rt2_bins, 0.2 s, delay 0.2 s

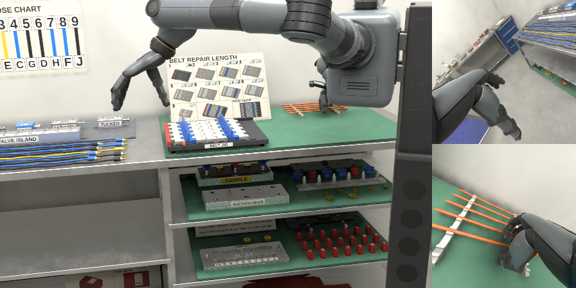R 268 -685 21, 13 -9 -99, 20 -97 12, 4, tips 17 32 108, 25 61 109, 6 44 75, -13 40 66. L 542 403 303, 0 0 -100, -92 -39 0, 96, tips 17 13 122, 29 -106 123, 6 -107 125, -18 -107 121. Base. Camera -86 1515 598, 35 -89 -31, -93 -35 -3

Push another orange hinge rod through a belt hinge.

0 128 128 128 128 127 128 252 128 130 128 128 126 128 128 128 128 128 128 128 128 128 128 128 128 128 0 128 128 128 128 128 128 128 128 128 128 128 128 128 128 128
